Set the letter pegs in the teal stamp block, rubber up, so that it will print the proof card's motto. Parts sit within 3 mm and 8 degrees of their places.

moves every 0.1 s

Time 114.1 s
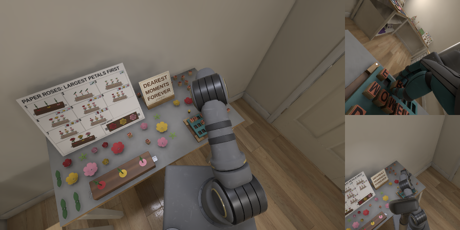C558 R551672349498599486544488411015t513525604i520552606m506553605e523581318 E501557

R499503495513500496500
R499505495512500496500
R500506496509500497500
hold
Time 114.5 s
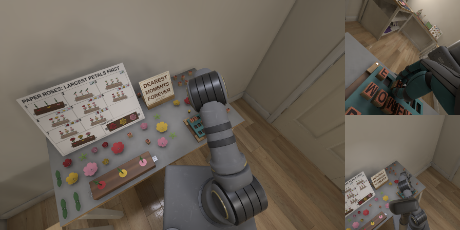C558 R551674348502600499544498410015t513525604i520552606m506553605e520576314 E501557

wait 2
Rt502511497i499494498m499496498
R500499500t501504499i500498499m500498499
Rt500499500i500501500m500501500
Rt500499500i500501500m500501500
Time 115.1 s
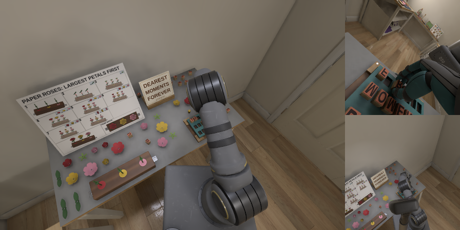C558 R551674348503600500544499410017t513524605i520553606m506554605e520575314 E501557

R501499500t500498500i500502500m500502500
R501497500t500498500i500502500m500503500
R501490500t500495500i500506500m500505500
R501484500500498500500t500498500i500504500m500502500
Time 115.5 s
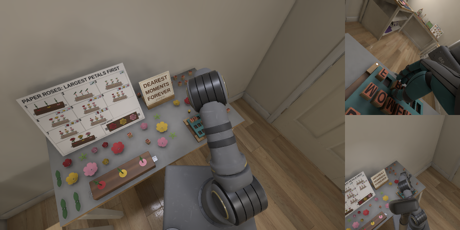C558 R551673348503600500544499410023t513521605i520556606m506558605e520575313 E501557

R505481504500490500500t500496500i500505500m500504500
R509482508500480501500t500498500
R514489513500470501500m500502500
R516496516500463501500
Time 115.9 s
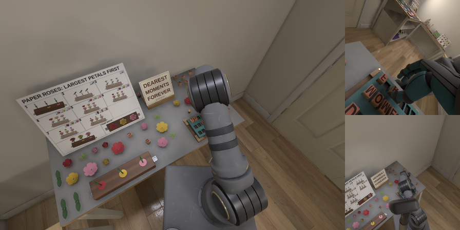C558 R554666350502600500562499421030t512518605i520561606m506561605e520570310 E501557

R517501518500460500500
R518502519500459500500
R519502519500459500500
R519503519500458500500
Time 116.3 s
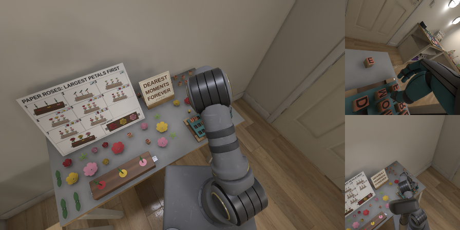C558 R560667357501600501592499460031t512518605i520561606m506561605e519568308 E501557

R518503519500458500500
R518503520500458501500
R519502520500459501500
R520503520500459500500
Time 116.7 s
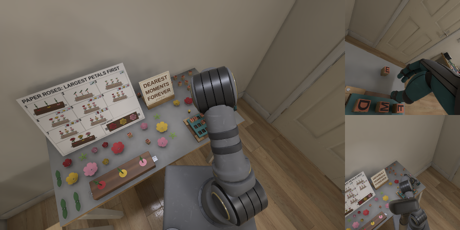C558 R566668364500600500599500511031t512518605i520561606m506561605e521565306 E501557

R519507519500461500500
R517511518500465500500
R515512516500472501500
R511511512501479501500
